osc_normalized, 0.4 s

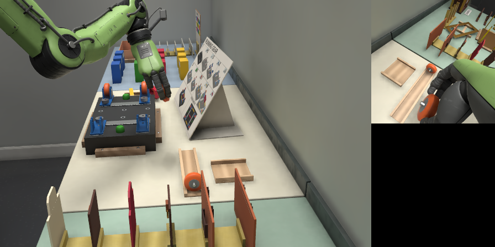R 462 -429 215, 34 -7 -94, -78 -58 -24, 42, tips 15 18 124, 24 74 125, 6 75 125, -10 42 56. Base. Camera -482 -920 566, 84 38 -39, 40 -92 -3

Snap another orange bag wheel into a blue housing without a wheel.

[0.108, 0.217, -0.157, 0.164, 0.079, -0.078, 0.45, 0.013, 0.002, -0.002, 0.000, 0.000, 0.000, 0.000, 0.000, 0.000, 0.000, 0.008, -0.003, 0.000, 0.000, 0.000]
